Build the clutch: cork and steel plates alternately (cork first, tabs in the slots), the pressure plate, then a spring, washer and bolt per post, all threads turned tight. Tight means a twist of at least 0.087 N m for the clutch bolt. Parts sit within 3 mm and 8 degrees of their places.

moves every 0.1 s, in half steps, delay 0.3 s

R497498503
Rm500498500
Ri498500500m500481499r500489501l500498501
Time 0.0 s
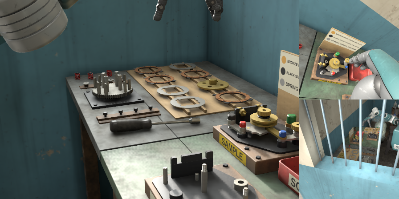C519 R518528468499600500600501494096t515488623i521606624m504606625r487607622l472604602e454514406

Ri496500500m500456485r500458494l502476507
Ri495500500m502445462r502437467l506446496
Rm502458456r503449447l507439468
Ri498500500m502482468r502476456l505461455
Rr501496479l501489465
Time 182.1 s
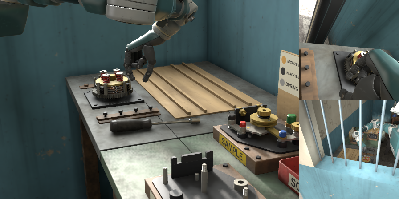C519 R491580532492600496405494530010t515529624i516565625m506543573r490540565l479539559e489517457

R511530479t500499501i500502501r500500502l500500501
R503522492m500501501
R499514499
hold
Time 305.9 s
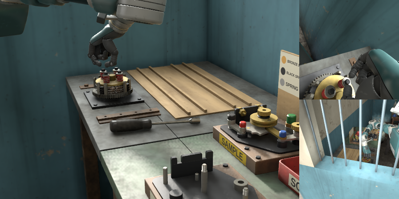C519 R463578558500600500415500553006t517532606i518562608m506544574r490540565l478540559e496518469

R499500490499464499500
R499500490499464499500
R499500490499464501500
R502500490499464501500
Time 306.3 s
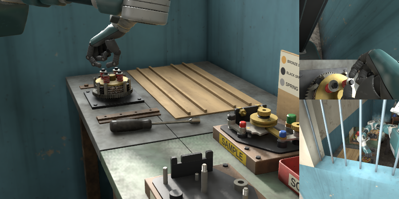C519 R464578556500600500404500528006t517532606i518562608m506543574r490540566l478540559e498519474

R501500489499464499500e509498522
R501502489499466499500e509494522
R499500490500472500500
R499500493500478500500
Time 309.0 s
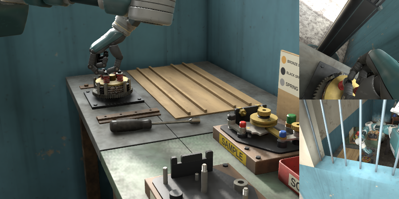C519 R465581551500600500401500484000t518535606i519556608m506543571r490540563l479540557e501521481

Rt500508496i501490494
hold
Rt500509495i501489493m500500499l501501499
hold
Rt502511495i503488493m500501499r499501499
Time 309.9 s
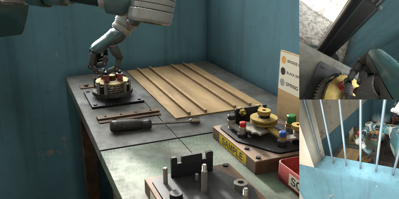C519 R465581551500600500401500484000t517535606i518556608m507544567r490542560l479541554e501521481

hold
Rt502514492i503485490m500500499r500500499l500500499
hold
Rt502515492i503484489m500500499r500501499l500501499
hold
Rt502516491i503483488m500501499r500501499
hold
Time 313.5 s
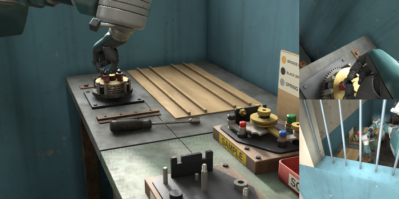C519 R465581551499600500434499575003t515534606i519558609m507545563r490543556l478541551e487518456

Ri499501499m500499506r500498506l501499503
Rm500500506r500499503l501499505
Rt501500500m500500506r500497504l501499504
Rm500499505r500498504l501499504
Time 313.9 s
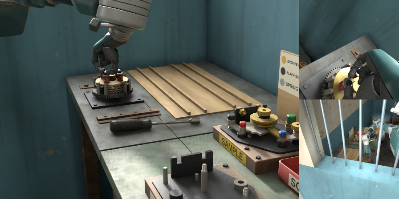C519 R465581551499600500434499575007t516532606i519563608m507544566r490543558l478540553e487518456

R499492501l500500502
R500480503500496497500l500500502
R504478507500486497500r500501502
R504486513500474500500
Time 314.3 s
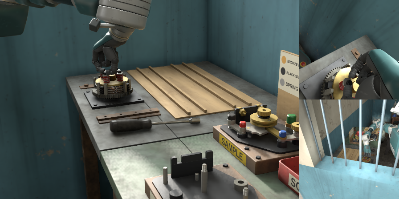C519 R465581551499600500434499575007t517532606i518562608m507544573r490540564l479539558e487518456

R505494517500468503500
R505498517500466503500
R505500514500466500500
R504500513500464500500
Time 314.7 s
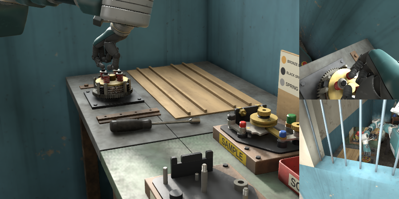C519 R466578553499600500424499565006t517532606i518562608m507543574r490540566l478539560e491518461

R502500514500464500500
R502500514500464503500
R504500513499464501500e520504544
R504500513500466500500e519498545
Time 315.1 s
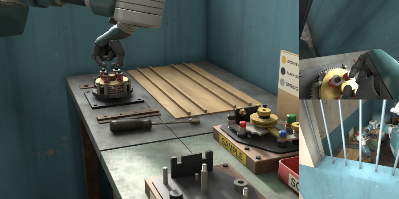C519 R468578556498600500410498543006t517532606i518562608m507543574r490540566l478539560e496520470

R502500514500466500500
R502500514501464501500
R503500516500464503500
R505500514499466501500
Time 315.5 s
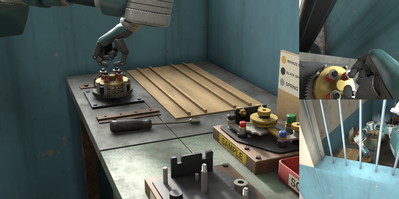C519 R469578559497600500402497519006t517532606i518562608m507543574r490540566l478539560e500521480

R505500514500466500500
R503500516500466500500
R503500516500472500500
R504500513500480500500
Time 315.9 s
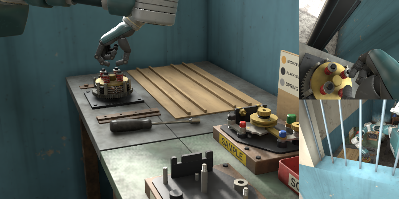C519 R470578562495600499400495492006t517532606i518562608m507543574r490540566l478539560e503522490

R501500507500490500500
R498498504500496500500
hold
hold
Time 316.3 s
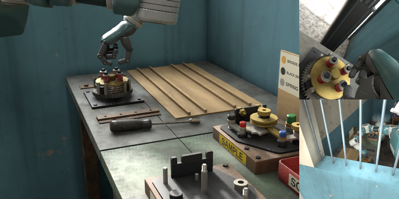C519 R471578565495600499404495474006t517532606i518562608m507543574r490540566l478539560e504523496

R497502500
R497506497
R499512496
R500516497
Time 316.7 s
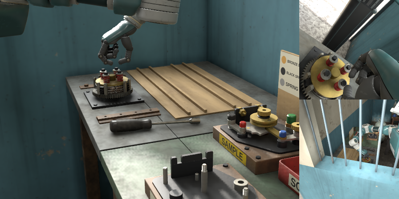C519 R472578565495600499404495473006t517532606i518562608m507543574r490540566l478539560e504523497

R499516499e500500500
hold
hold
hold
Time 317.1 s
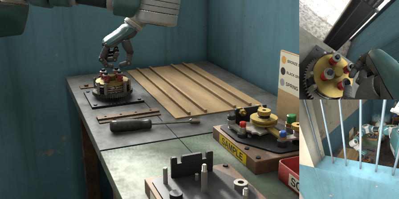C519 R472581564495600499404495473006t517532606i518562608m507543574r490540566l478539560e504524496

Rt500503500i500497500
Rt500505500i500495500
Ri501495500
Ri501495500
Ri501495500
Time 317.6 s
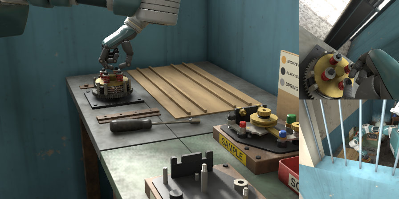C519 R472581564495600499404495473003t517534606i518560608m507543574r490540566l478539560e504523496

Rt501504497i501493496m500500499r500500499l500500499
Rt502511492i503487491m500500497r500500497l501500497
Rt503518488i504483486
R499500501m500500497r500500497
Rt503520488i505481486m500500497r500500497l501500497
Rm500500497
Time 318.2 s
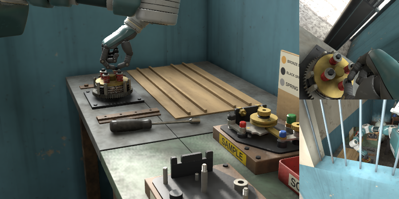C519 R472581564495600499404495473000t517536606i518556608m507543572r490540564l479539558e504524496

Rm500500497r500500497
Rm500500497r500501497l500500498
R499500501500504500500
R499500501500520500500i505480486m500500497r500501497l500501498
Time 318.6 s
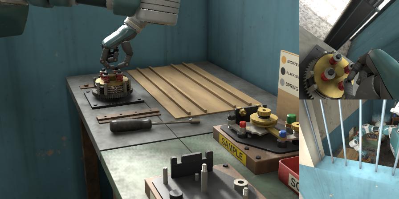C519 R472581564495600499404495473000t517536606i518556608m507543568r490540561l479539555e504523496

R499500501500538500500
R501500501500558500500
R501500501500570500500m500501499r500501499l500501499
R501500501501576499500e479492425
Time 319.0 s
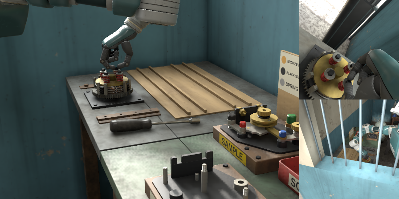C519 R472581564495600499402495483000t517536606i518556608m507543565r490541558l479540553e503524492

R501500501501576499500
R501500501500576500500m500501499r499501499l500501499
R501500501501572501500
R501500501503546500500
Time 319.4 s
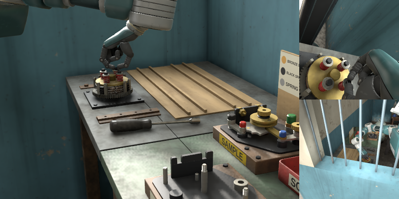C519 R472581564495600502406495532000t516536606i518557609m507544563r490542557l478541552e499523478

R501500501501518499500
hold
hold
R499500501500500500500
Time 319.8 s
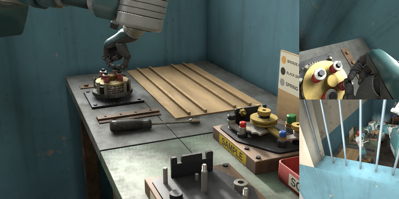C519 R472581564496600504426494567000t515536606i518557609m507545562r490542556l478542551e495522469

hold
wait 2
R497500500
R497500500500500500500
hold
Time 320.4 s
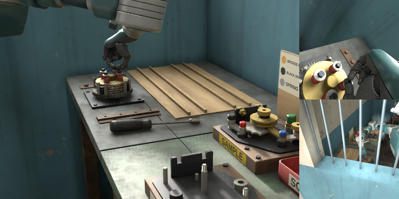C519 R472581564496600504426494567000t515536606i518557609m507545562r490542556l478542551e495522469

hold
Rt506519488i505481485r500501500
Rt503509495i502490494
Rt500499500i500499500r500499500
Ri500501500r500499500
Rt500498500i500502500
Rt500497500i500503500
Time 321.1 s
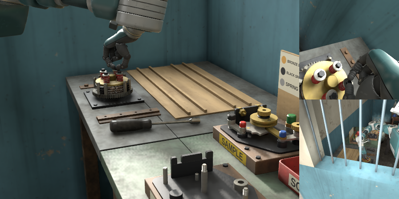C519 R472581564496600504426494567000t515536606i518557609m507545562r490543556l478542551e495522469

Rt500496500i499504500
Rt501491500i499509499m500499505r500499502l500499501
Rt501488501i499513499m500499506r500499506l501498505
Rt501489501i499513499m500500506r500499505l500498504
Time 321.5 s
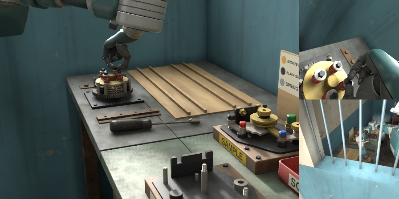C519 R472581564496600504426494567005t515533606i518560609m507545562r490542556l478542551e495522469

Rt500493500m499500506l501499506
Rm499500505r500500502
Rm500499504r500500502l501499504
Rr500500502l500500502
